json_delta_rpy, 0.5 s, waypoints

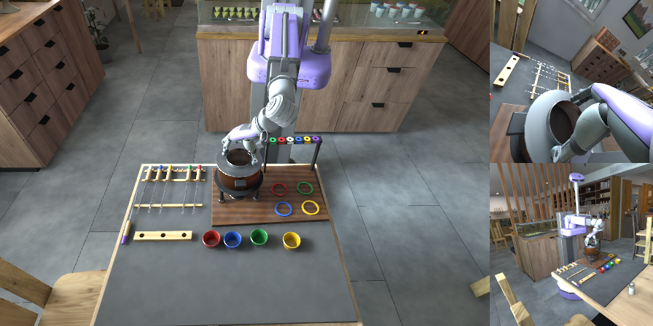R 570 -63 221, 2 0 -100, -26 -97 0, 89, tips 15 -4 122, 24 99 120, 6 99 123, -8 30 71, -18 31 61. Base. Camera 1182 55 841, -68 -11 -72, -19 98 3

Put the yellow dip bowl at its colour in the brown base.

{"arm": {"position": {"x": -0.3, "y": 0.1, "z": 6.2}, "thumb": {"thumb_x": 0.1, "thumb_y": -0.2, "thumb_z": 0.0}, "index": {"index_x": 0.1, "index_y": -0.1, "index_z": 0.0}, "middle": {"middle_x": -0.1, "middle_y": -0.1, "middle_z": 0.0}, "ring": {"ring_x": -0.5, "ring_y": 1.3, "ring_z": 7.5}, "little": {"little_x": -0.1, "little_y": 1.2, "little_z": 8.4}}, "base": {"forward": -0.1, "left": 0.0, "turn_left": 0.0}}
